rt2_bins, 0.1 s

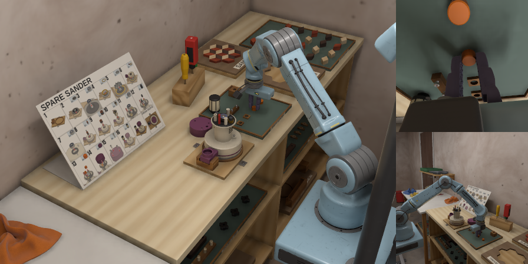R 544 -332 848, 0 0 -100, -100 0 0, 18. Base. Camera -183 1172 1948, 44 -67 -60, -84 -54 -1

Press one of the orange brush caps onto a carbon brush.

0 128 128 135 128 128 128 255 128 128 128
